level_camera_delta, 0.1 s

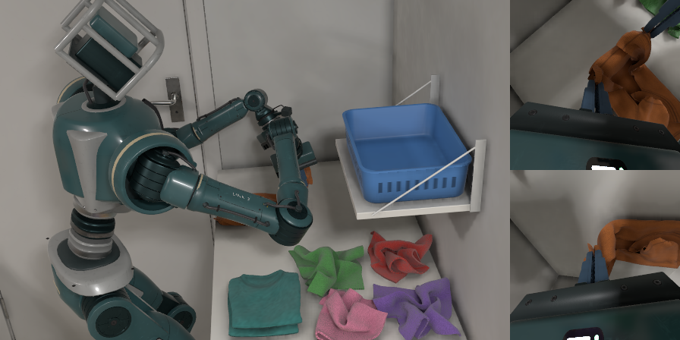R 55 958 1672, 21 92 32, -96 26 -12, 3. L 43 965 1818, 49 80 -35, -77 21 -61, 4. Base. Camera 1845, -4 48 88, 100 8 0

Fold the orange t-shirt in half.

R474492500500500497501 L476491499500501496501 B500500500
